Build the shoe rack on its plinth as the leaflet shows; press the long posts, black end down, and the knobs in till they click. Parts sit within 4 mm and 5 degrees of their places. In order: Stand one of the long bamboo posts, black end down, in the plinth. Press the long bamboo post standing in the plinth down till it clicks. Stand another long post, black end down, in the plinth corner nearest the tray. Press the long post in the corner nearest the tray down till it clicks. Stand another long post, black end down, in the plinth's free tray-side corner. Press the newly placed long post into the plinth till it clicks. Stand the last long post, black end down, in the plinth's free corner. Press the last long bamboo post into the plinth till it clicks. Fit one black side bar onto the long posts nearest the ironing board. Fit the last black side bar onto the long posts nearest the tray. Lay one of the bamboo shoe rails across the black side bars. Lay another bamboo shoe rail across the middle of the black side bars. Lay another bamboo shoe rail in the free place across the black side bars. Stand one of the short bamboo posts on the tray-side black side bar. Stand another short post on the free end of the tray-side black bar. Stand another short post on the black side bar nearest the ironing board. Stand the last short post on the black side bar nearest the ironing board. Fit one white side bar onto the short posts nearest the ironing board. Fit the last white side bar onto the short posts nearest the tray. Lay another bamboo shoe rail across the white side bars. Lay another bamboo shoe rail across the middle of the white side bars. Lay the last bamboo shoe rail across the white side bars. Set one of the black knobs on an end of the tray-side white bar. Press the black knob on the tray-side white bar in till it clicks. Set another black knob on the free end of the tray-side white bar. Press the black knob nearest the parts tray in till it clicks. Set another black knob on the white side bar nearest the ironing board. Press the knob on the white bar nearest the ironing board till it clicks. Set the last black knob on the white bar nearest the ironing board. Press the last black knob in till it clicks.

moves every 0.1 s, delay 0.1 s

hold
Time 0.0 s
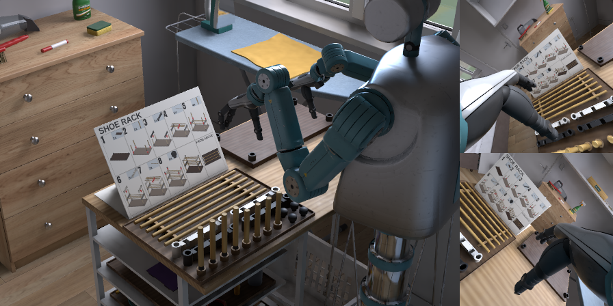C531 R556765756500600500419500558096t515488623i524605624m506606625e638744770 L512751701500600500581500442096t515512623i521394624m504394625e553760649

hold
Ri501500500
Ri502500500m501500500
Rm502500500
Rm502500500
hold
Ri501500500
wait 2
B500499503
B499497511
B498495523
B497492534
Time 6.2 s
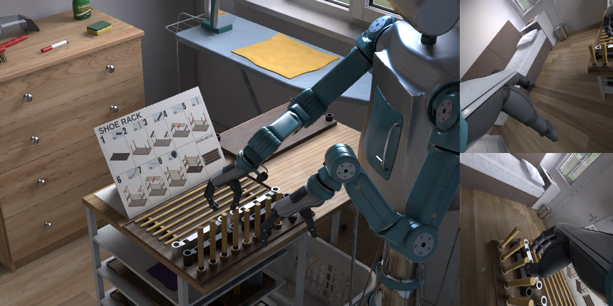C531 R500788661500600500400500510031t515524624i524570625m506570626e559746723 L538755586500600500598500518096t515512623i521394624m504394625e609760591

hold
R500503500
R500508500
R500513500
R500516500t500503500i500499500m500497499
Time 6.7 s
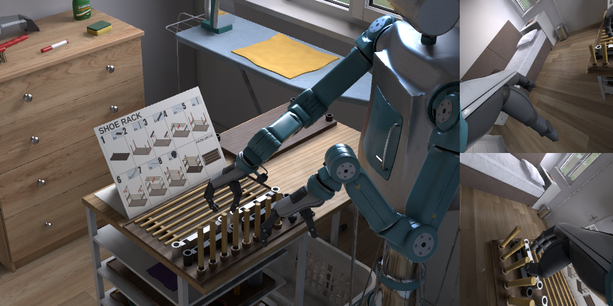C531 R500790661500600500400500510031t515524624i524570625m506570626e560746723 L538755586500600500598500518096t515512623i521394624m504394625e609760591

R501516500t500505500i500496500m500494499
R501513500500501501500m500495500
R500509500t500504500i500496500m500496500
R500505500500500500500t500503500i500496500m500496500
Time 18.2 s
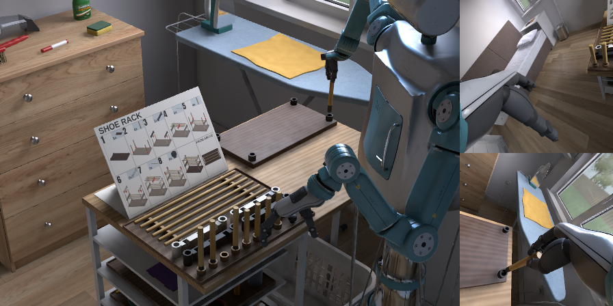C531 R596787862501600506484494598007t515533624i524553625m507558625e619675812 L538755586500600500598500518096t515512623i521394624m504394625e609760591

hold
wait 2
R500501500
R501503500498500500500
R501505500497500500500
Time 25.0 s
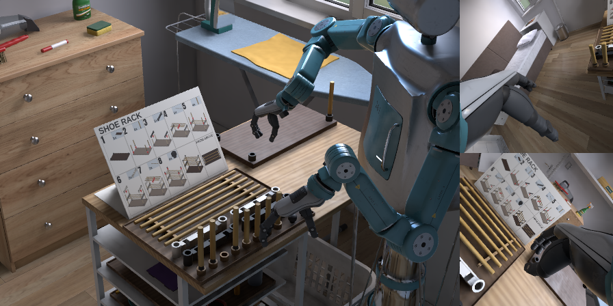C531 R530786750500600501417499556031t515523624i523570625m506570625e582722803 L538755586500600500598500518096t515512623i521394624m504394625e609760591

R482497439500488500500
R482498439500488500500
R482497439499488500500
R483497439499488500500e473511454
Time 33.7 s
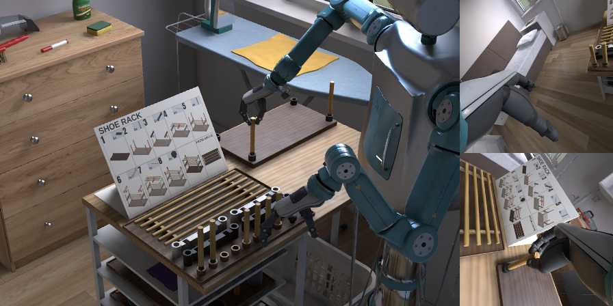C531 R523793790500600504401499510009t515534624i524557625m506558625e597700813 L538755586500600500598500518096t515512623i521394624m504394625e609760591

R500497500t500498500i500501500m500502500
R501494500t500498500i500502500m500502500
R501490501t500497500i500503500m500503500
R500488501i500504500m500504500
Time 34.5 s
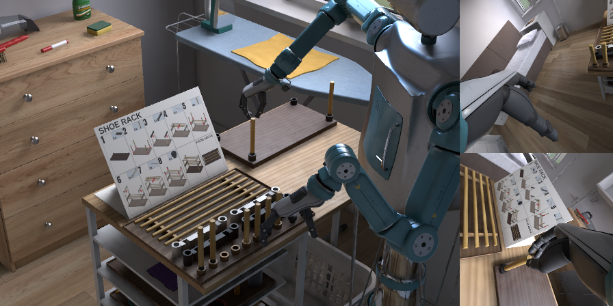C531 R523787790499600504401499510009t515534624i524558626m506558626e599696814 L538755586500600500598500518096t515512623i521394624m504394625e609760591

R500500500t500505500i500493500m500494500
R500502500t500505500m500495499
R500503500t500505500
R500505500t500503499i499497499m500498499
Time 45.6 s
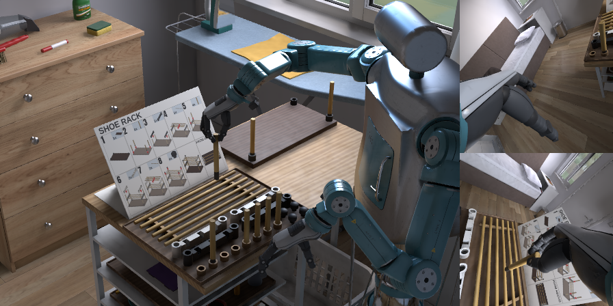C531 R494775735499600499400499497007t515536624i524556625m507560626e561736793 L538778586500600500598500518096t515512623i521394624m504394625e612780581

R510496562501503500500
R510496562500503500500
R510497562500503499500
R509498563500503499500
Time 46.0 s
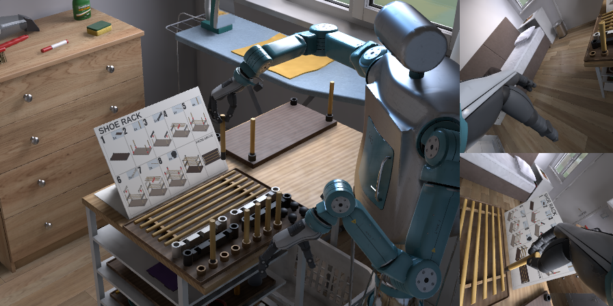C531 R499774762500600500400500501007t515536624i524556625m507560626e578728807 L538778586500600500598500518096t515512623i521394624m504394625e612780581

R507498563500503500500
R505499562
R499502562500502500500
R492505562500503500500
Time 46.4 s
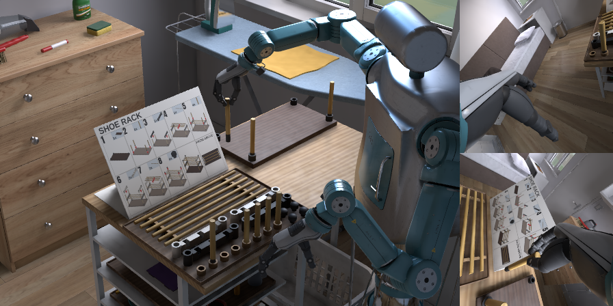C531 R501773790500600500400500504007t515536624i524556625m507560626e593718813 L538778586500600500598500518096t515512623i521394624m504394625e612780581

R486510558500503500500
R483513553501502500500
R483516543501502500500
R485519532
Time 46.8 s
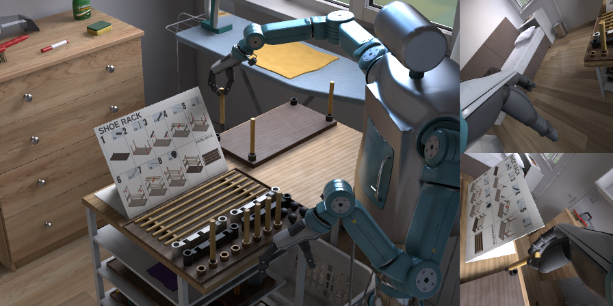C531 R496778814500600500400500508007t515536624i524556625m507560626e592719813 L538778586500600500598500518096t515512623i521394624m504394625e612780581

R489519519501501500500
R494516509
R497509503
R499504501
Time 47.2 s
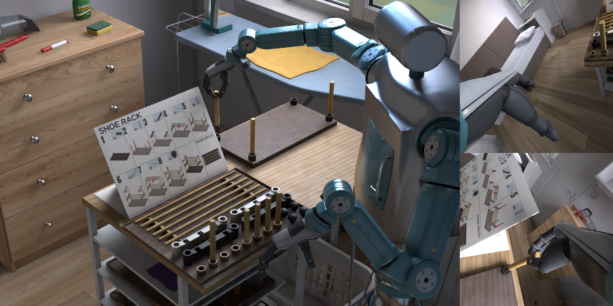C531 R492785822500600500400500510007t515536624i524556625m507560626e586725810 L538778586500600500598500518096t515512623i521394624m504394625e612780581

Rt502510497i499496499m499493497
R500501500
hold
hold
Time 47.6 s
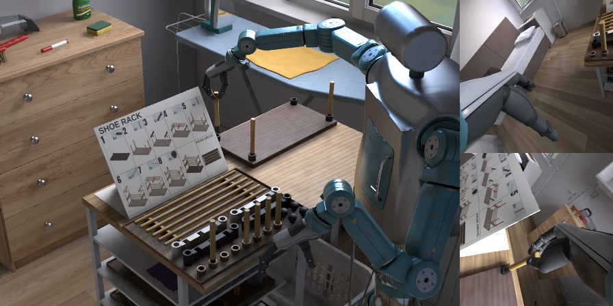C531 R491786822500600500400500510007t516536624i524556626m506559625e586725810 L538778586500600500598500518096t515512623i521394624m504394625e612780581

hold
R500502500501500501500
R500505500502500502500
R500506500
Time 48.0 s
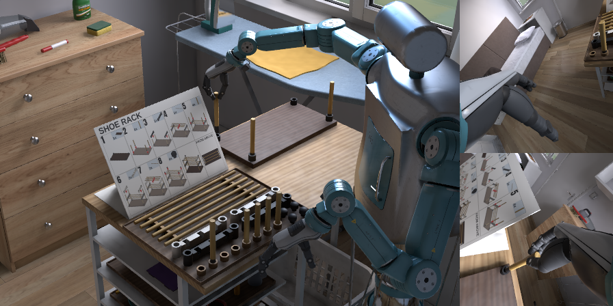C531 R491786822499600501400499510007t516536624i524556626m506559625e586725810 L538778586500600500598500518096t515512623i521394624m504394625e612780581

R500505500501500501500
R500505500t500510497m500495497
R500506500
R500506500
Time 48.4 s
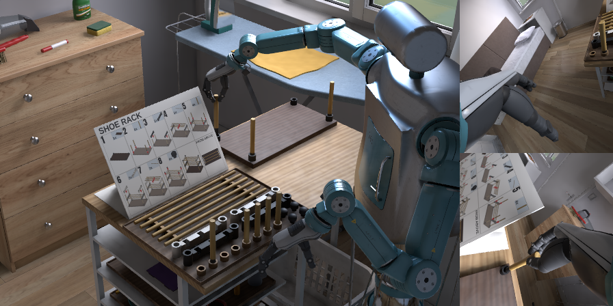C531 R491788822498600503400497510007t516536624i524556626m506559625e586725810 L538778586500600500598500518096t515512623i521394624m504394625e612780581

R500508500
R500500500
hold
hold
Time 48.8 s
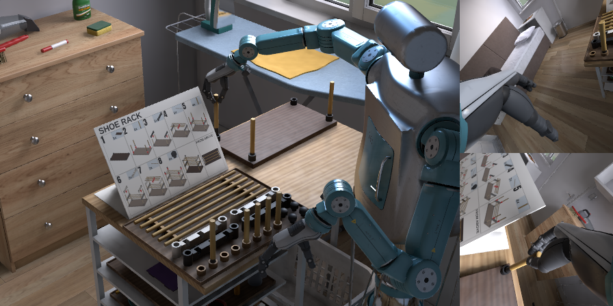C531 R491789822498600503400498510006t517536624i524554625m506560625e586726810 L538778586500600500598500518096t515512623i521394624m504394625e612780581

hold
Rt498509497i500498499m500494498
hold
R500499500
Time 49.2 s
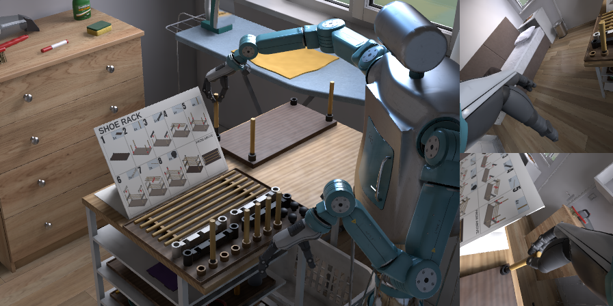C531 R491789822498600503400498510006t516536624i524554625m506560625e586726810 L538778586500600500598500518096t515512623i521394624m504394625e612780581

R500498500
R500496500
R500495500
R500495500
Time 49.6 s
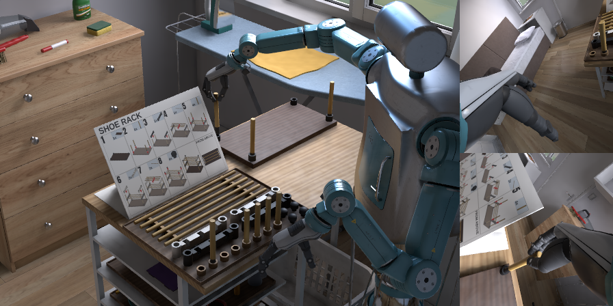C531 R491788822498600503400498510006t516536624i524554625m506561625e586725810 L538778586500600500598500518096t515512623i521394624m504394625e612780581

R500495500
R500496500
R500497500
hold
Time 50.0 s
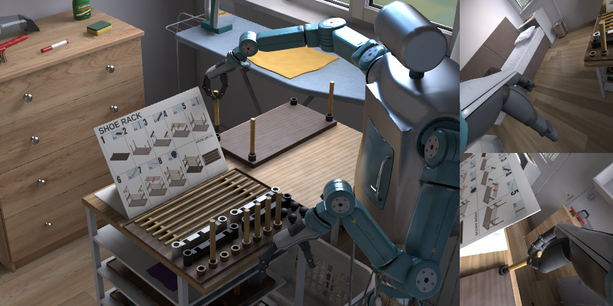C531 R491786822498600503400498510006t516536624i524554625m506561625e586725811 L538778586500600500598500518096t515512623i521394624m504394625e612780581

R500499500
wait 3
R500501500
R500504500500500501500
R501506499501500502500
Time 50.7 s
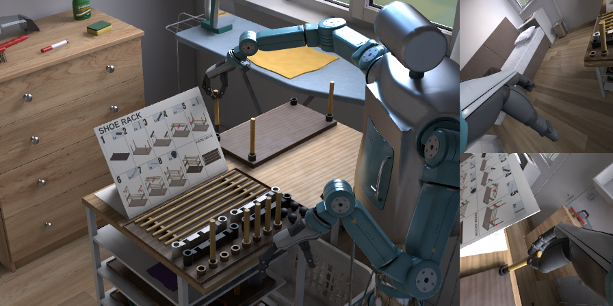C531 R491786822498600503400498510006t516536624i524554625m506561625e587725811 L538778586500600500598500518096t515512623i521394624m504394625e612780581

R501506499
R501505499501500501500
R500505499501500502500
R500506500
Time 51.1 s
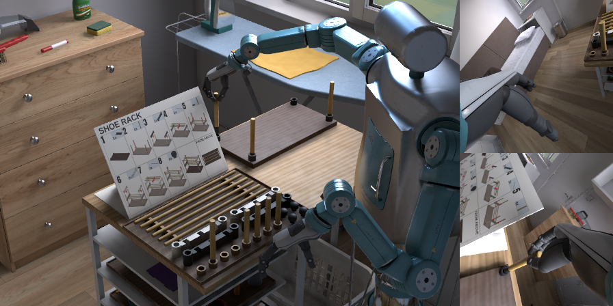C531 R491788822496600504401495510006t516536624i524554625m506561625e587725811 L538778586500600500598500518096t515512623i521394624m504394625e612780581

R500506500
R500506500
R500506500i499500500m500492497
R500506500
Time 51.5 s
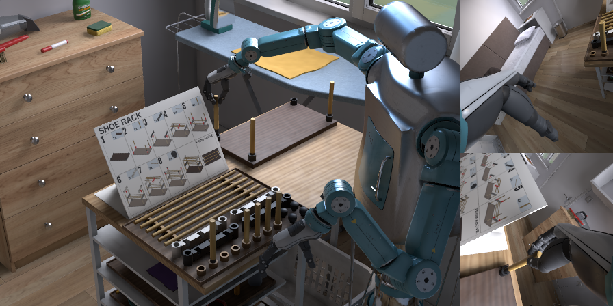C531 R491790822494600504401494509006t515536624i524554625m506561625e587725811 L538778586500600500598500518096t515512623i521394624m504394625e612780581

R500505500
R500505500
R500506500
R500505500
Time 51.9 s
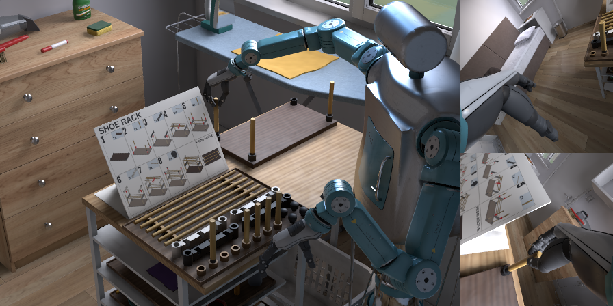C531 R491793822494600504401494509006t515536624i523555625m507561625e587726811 L538778586500600500598500518096t515512623i521394624m504394625e612780581

hold
R500501500
hold
R500500500
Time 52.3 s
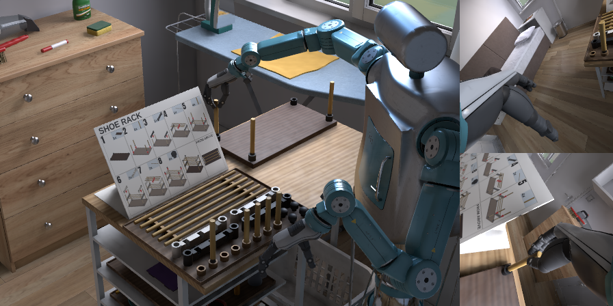C531 R491794822494600504401494510006t515536624i523555625m507561625e587727810 L538778586500600500598500518096t515512623i521394624m504394625e612780581

Rt499506498m499495498
R500499500t500501500m500499500
R500498500t500499500i500501500m500501500
R500498500t500499500i500502500m500501500
R500496500t500498500i500503500m500502500
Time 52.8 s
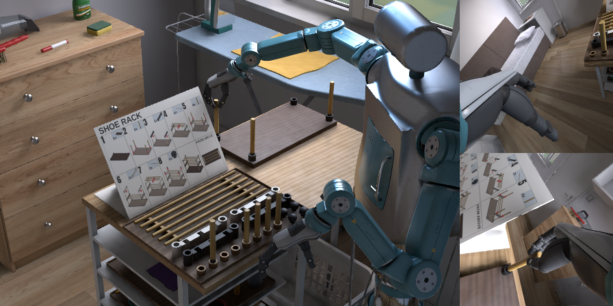C531 R491794822494600504401494509008t515535624i523555625m507562626e587726810 L538778586500600500598500518096t515512623i521394624m504394625e612780581

R500491501t500498500i500503500m500502500
R500487502t500496500i500504500m500504500
R500485502i500506501m500502500
R500486502t500505500i500497500m500494499
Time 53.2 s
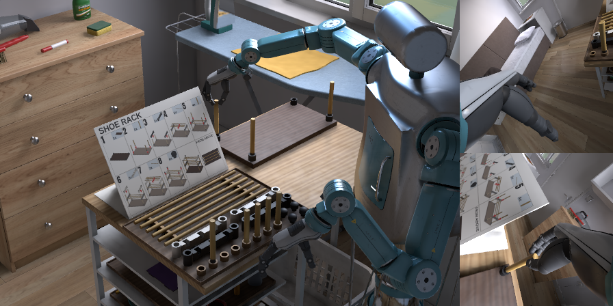C531 R491791822494600504401494510014t515532624i523559625m507565626e587725811 L538778586500600500598500518096t515512623i521394624m504394625e612780581

R500491501t500506500i500496500m500494499
R500496500i500494500m500494500
Rt500505500i500495500m500495500
Rt500504500i500495500m500495500
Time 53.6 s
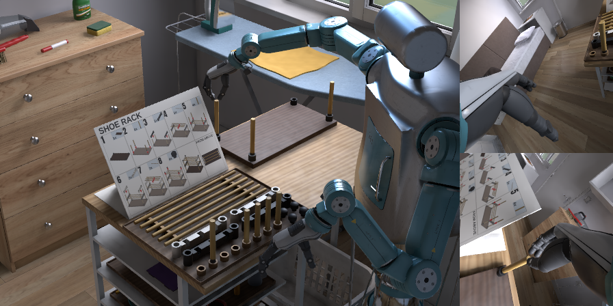C531 R491786823494600504401494509007t515536624i524557625m507560625e588724811 L538778586500600500598500518096t515512623i521394624m504394625e612780581

R500502500t500504500i500495500m500495500
R500503500t500505500m500495500
R500506500t500502499i500498499m500499499
R500508500t500506498i499496499m499497499
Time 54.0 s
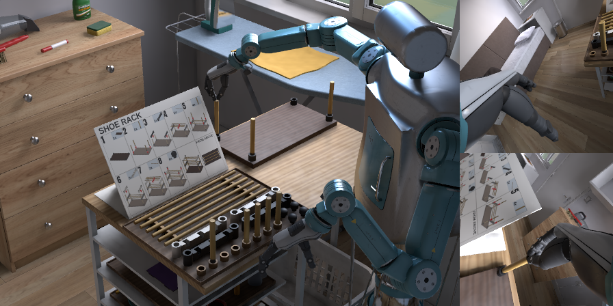C531 R491787823494600504401494510000t515541625i524552626m507553625e588724811 L538778586500600500598500518096t515512623i521394624m504394625e612780581

R500508500t501509497i499494498m499496498
R500510500t501509497
R500511500t501509497i498494498m500496499
R501512500t502509497m500496499
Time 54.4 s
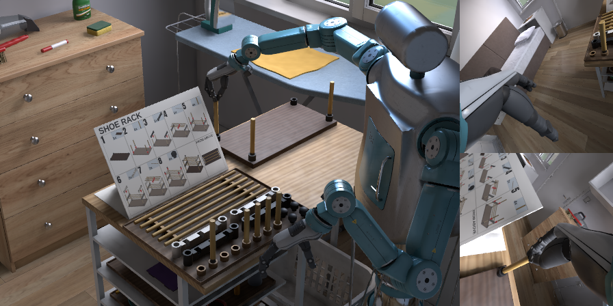C531 R491788823493600505401493510000t514543624i524550626m506552624e587725811 L538778586500600500598500518096t515512623i521394624m504394625e612780581

hold
hold
R501504500
R502496499t502509497i499495498m500497499
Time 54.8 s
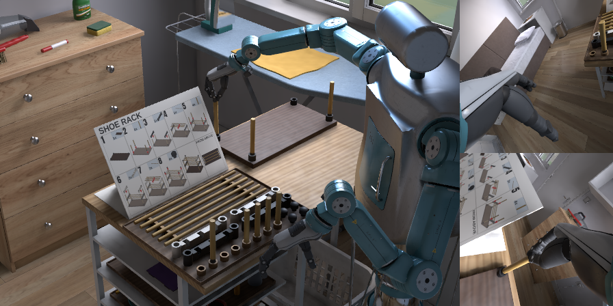C531 R491788822493600505401493510000t514543624i523550626m506551624e587725811 L538778586500600500598500518096t515512623i521394624m504394625e612780581

R504486496t501503499i500501500m500503500
R507477490t501490500i502512501m500512501
R514477479t501482500i501518501m500515500
R517481469t501483501i501518500m500515501
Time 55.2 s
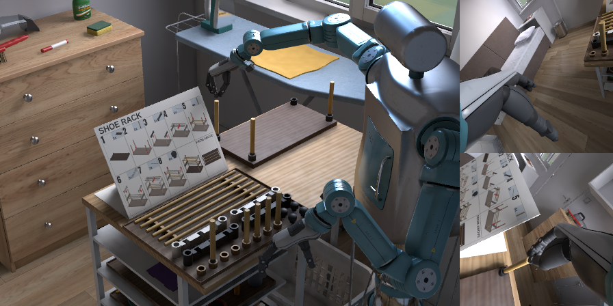C531 R494782819494600505401494510003t515538624i524554626m506558625e590722812 L538778586500600500598500518096t515512623i521394624m504394625e612780581

R515488459499501499500i499512499
R510493450
R505497443499500499500t500498500
R501499439
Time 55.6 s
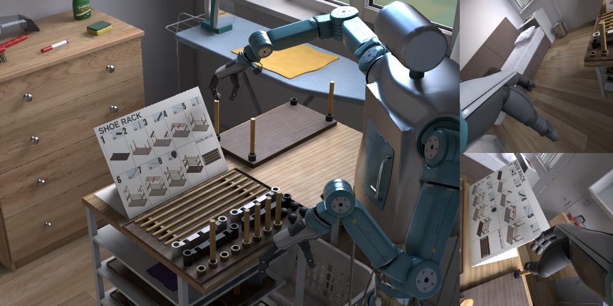C531 R499777800495600504401494510030t515525625i524569625m506570626e596716813 L538778586500600500598500518096t515512623i521394624m504394625e612780581

R498500437499500499500
R497501436
R497501436499500499500
R497501436e464525482
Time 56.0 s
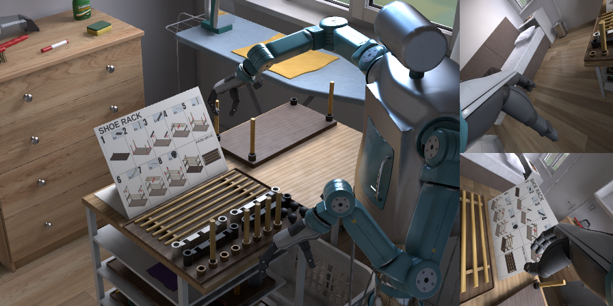C531 R498777772496600503401496511031t515524625i523570625m506570626e587724811 L538778586500600500598500518096t515512623i521394624m504394625e612780581

R497501436e461524477
R497501436500499499500e459524471
R497503436
R497502437499500499500
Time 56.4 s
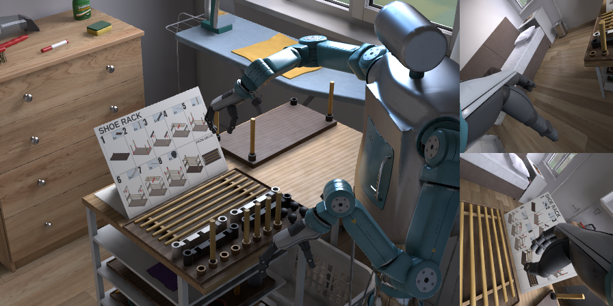C531 R497777744497600503401497510031t515524625i523570625m506570626e570735801 L538778586500600500598500518096t515512623i521394624m504394625e612780581

R497502437
R497501436
R497501436e468510449
R497502436e472506447
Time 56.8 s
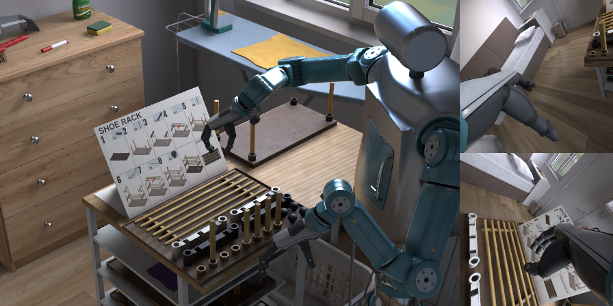C531 R496778717498600502401498510031t515524625i523570625m506570626e554744782 L538778586500600500598500518096t515512623i521394624m504394625e612780581

R497502436499499499500e477505445
R497502436e481503443
R497502437e486501442
R497503437499500500500e491499441
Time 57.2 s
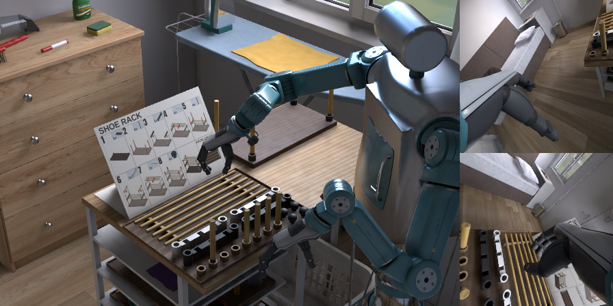C531 R494779689499600501400499510031t515524625i523570625m506570626e543746757 L538778586500600500598500518096t515512623i521394624m504394625e612780581

R498504439e496497443
R498506443499500500500e500496446
R498511452
R498515463
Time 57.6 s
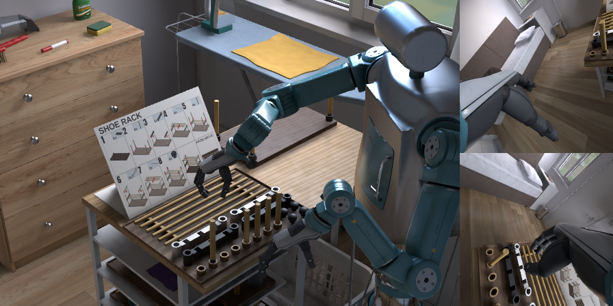C531 R493781663500600501401500510031t515524625i523570625m506570626e540744732 L538778586500600500598500518096t515512623i521394624m504394625e612780581

R498516477
R499514488499500500500
R499510496
R499505499
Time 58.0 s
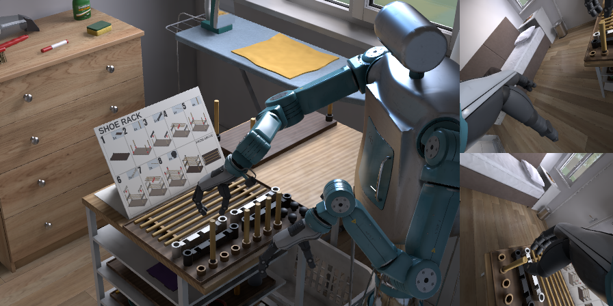C531 R492787654500600501401500510031t515524625i523570625m506570626e543745720 L538778586500600500598500518096t515512623i521394624m504394625e612780581

R500502500
hold
hold
hold
R500504500
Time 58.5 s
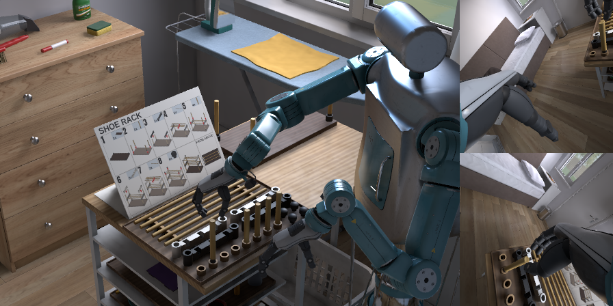C531 R492788654500600500401500510031t515524625i523570625m506570626e543746720 L538778586500600500598500518096t515512623i521394624m504394625e612781581

R500508500
R500513499
R500516499t500504500i500498500m500497500
R501517500500499500500t500506500i500496500m500494500
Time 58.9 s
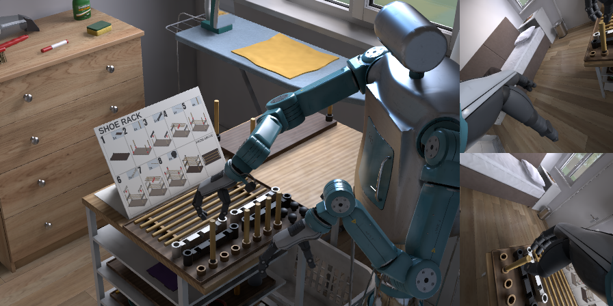C531 R492791654500600500401500510031t515524625i523570625m506570626e544747720 L538778586500600500598500518096t515512623i521394624m504394625e612781581

R500514500t500506500i500496500
R499509501t500505500i500495500m500494500
R500505500t500505500i500496500m500494500
Rt500505500i500495500m500494500
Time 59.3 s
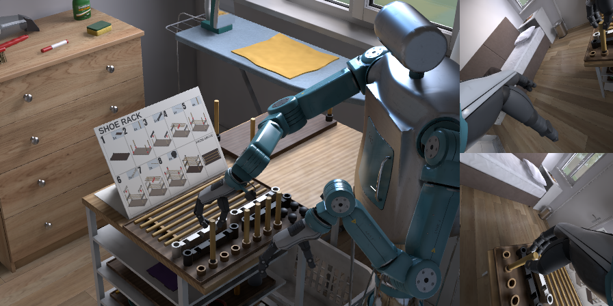C531 R492797654500600500400500509019t516530625i523565625m506564626e545750720 L538778586500600500598500518096t515512623i521394624m504394625e612781581

Rt499505500i500495500m500494500
Rt499505500i500495500m500494500
Rt500502499i500499500m500499499
Rt501506498i500499499m500498498
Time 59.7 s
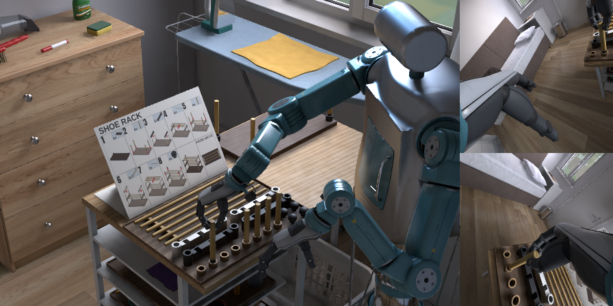C531 R492798654500600500400500509009t515534625i524560626m506557626e545750720 L538778586500600500598500518096t515512623i521394624m504394625e612781581

Rt501510496i499497498m500497497
Rt501511496i499495498m500495497
Rm500495498
R500499500
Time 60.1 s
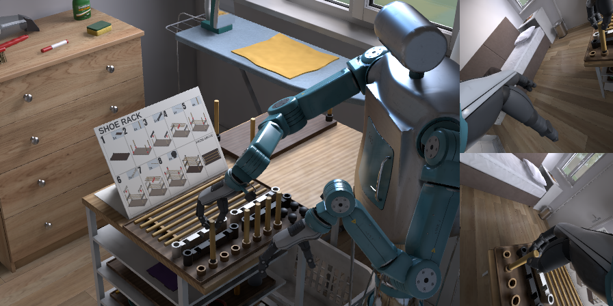C531 R492798654500600500400500509007t516536624i524561625m506557625e545750720 L538778586500600500598500518096t515512623i521394624m504394625e612781581

R500493500
R500485502i499494498
R500480508500501500500
R500477515e492490516
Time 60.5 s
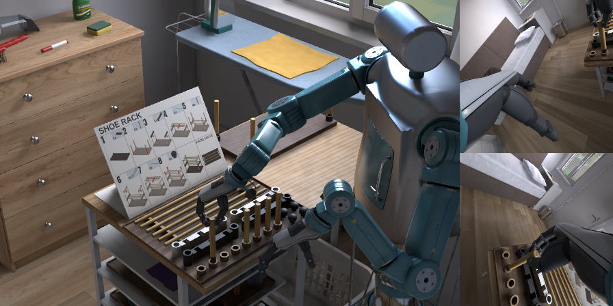C531 R492795654500600500400500509007t516536624i524561625m507556625e544749720 L538778586500600500598500518096t515512623i521394624m504394625e612781581

R499476526500501500500
R500478536500502500500
R499483545500503499500
R499487552500503499500
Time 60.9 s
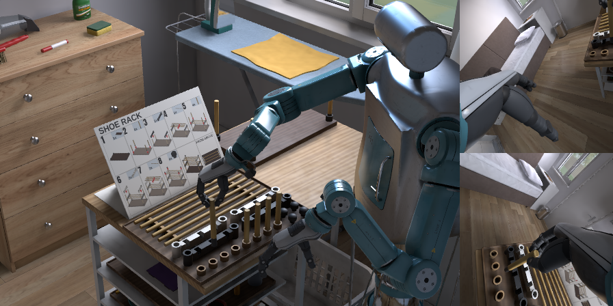C531 R492785665499600500401499511007t516536624i524561625m507556625e541747731 L538778586500600500598500518096t515512623i521394624m504394625e612780581

R499492558500503499500e502499552
R500496561500504499500e506499554
R502498563501505500500e510500553
R504499563501506500500e515500552
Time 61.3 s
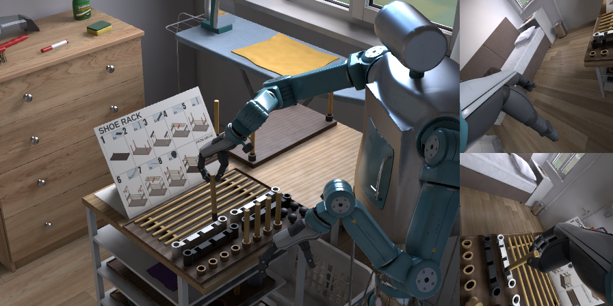C531 R492780689500600499401500516007t516536624i524561625m507556625e542747753 L538778586500600500598500518096t515512623i521394624m504394625e612780581

R506500563500507499500e519498550
R508500563500509499500e522495549
R510500563501510500500
R511500562501510500500
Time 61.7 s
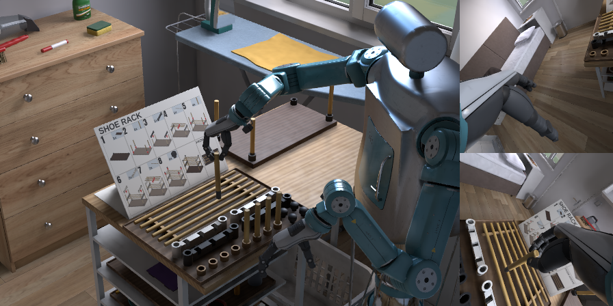C531 R495780717500600499404500527007t516536624i524561625m507556625e550746776 L538778586500600500598500518096t515512623i521394624m504394625e612780581

R512500562500510499500m500497499
R512499562500511499500
R512499562500511500500
R512499562500511500500
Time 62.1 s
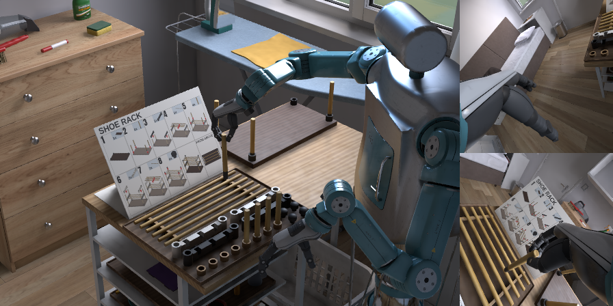C531 R500780744500600499409500542007t516536624i524561625m507556625e564741794 L538778586500600500598500518096t515512623i521394624m504394625e612780581

R513499562500511499500
R513499562501511499500
R514499562501511500500
R515499562500511500500
